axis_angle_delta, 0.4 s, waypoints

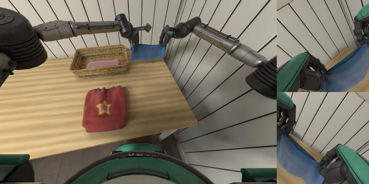R 729 -155 178, 24 17 -96, 93 25 27, 3, tips 16 43 122, 18 60 126, 4 61 126, -13 53 122, -28 55 109. L 722 11 185, 26 -13 -96, -95 12 -28, 1, tips 17 -45 122, 20 -62 126, 4 -60 125, -12 -54 122, -27 -56 109. Base. Head 0 49. Camera 124 0 499, 57 0 -82, 0 -100 0

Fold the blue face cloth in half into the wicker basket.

right position: 0.5 1.5 2.9; rotation: 0.11 -0.97 -0.23 4.4; gripper: 0.0; thumb: 0.3 2.7 -1.5; index: 0.1 -2.1 -0.8; middle: 0.1 -1.2 -0.6; ring: 0.0 0.0 0.0; little: 0.0 0.0 0.0
left position: 0.8 1.5 2.9; rotation: 0.13 -0.97 -0.21 4.5; gripper: 0.0; thumb: 0.2 -2.5 -1.4; index: -0.1 2.2 -0.9; middle: 0.1 0.9 -0.4; ring: 0.0 -0.1 0.0; little: 0.0 0.0 0.0
base: 0.0 0.0 0.0
head: 0.0 -0.1
